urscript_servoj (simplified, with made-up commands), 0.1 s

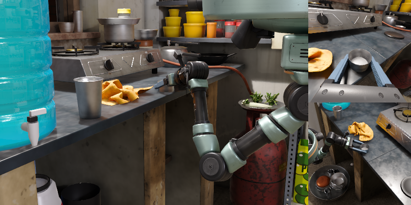R joints -18 41 32 125 145 83 -7, 563 -202 879, 74 -58 -34, -62 -79 0, 62. Torso joints 295. Camera -18 953 1107, 47 -86 -22, -88 -48 0
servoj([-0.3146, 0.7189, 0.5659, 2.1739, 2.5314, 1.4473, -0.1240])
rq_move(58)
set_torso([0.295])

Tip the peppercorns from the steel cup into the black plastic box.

rq_move(1)
